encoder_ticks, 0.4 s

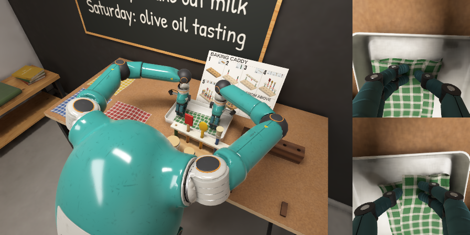R joints 98 46 -75 85 88 -85 -122, 543 -103 26, -3 0 -100, -100 -4 3, 28, tips 0 -25 145, 12 20 147, -12 20 147. L joints 100 45 -78 86 -91 82 64, 535 92 24, -3 0 -100, 100 3 -3, 9, tips 0 14 145, 12 -12 146, -12 -12 146. Torso joints 420. Base. Camera -202 -295 828, 61 35 -71, 50 -87 0
3167,2570,1193,3013,3045,1087,658,28,0,-25,145,12,20,147,-12,20,147,3190,2564,1156,3026,1015,2985,2775,9,0,14,145,12,-12,146,-12,-12,146,420,0,0,2048

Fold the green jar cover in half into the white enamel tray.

3185,2542,1201,2951,3059,1068,626,31,0,-25,145,12,24,147,-12,24,147,3202,2548,1163,2964,1035,3005,2731,16,0,17,145,12,-16,147,-12,-16,147,420,0,0,2048
